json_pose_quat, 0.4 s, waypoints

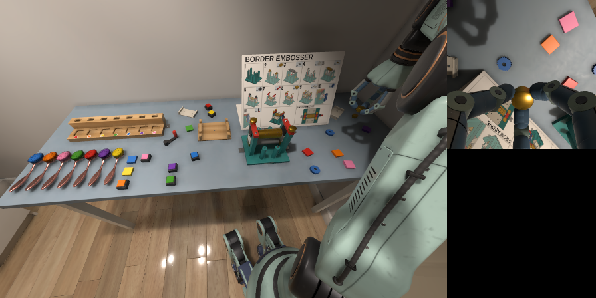R 317 -412 181, 0 -1 -100, -13 99 -1, 19, tips 0 -17 146, 16 9 146, -15 9 146. Base. Camera 77 185 507, 57 -20 -80, -34 -94 0
{"arm": {"position": [0.317, -0.412, 0.181], "rotation": [0.001, 0.066, -0.998, 0.003], "gripper": 0.019, "thumb": [0.000, -0.017, 0.146], "index": [0.016, 0.009, 0.146], "middle": [-0.015, 0.009, 0.146]}, "base": [0.000, 0.000, 0.000]}

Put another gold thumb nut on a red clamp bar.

{"arm": {"position": [0.361, -0.263, 0.181], "rotation": [0.001, 0.267, -0.964, -0.003], "gripper": 0.005, "thumb": [0.000, -0.004, 0.141], "index": [0.000, 0.001, 0.138], "middle": [0.001, -0.001, 0.137]}}
